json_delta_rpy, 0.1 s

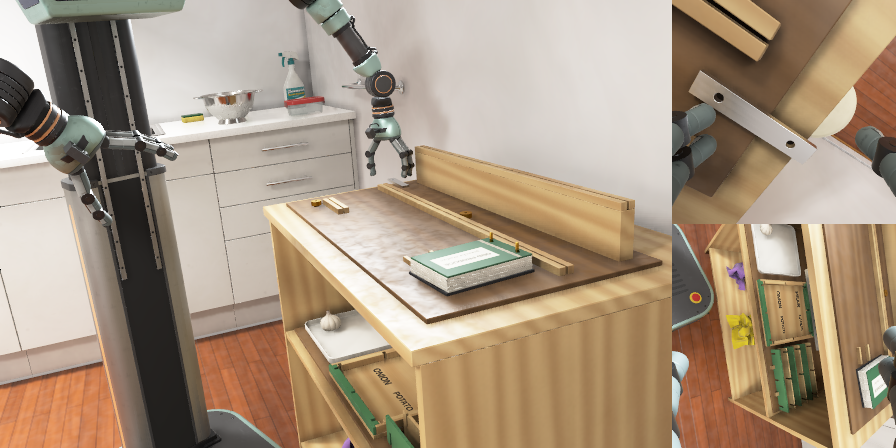R 298 -100 210, -11 71 -70, 35 69 64, 126, tips 0 -75 146, 12 74 147, -12 74 147. L 29 692 44, 3 2 -100, -98 -19 -4, 95, tips 0 58 146, 12 -53 146, -12 -55 147. Base. Camera 1248 -431 390, -77 58 -28, 62 78 -10

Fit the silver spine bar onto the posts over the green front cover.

{"left": {"position": {"x": -2.7, "y": 0.5, "z": -0.9}, "rotation": {"roll": -0.4, "pitch": -0.3, "yaw": 7.2}, "grip": 0.64, "thumb": {"thumb_x": 0.0, "thumb_y": -1.9, "thumb_z": 0.1}, "index": {"index_x": 0.0, "index_y": 3.6, "index_z": -3.0}, "middle": {"middle_x": 0.0, "middle_y": 3.5, "middle_z": -1.5}}}
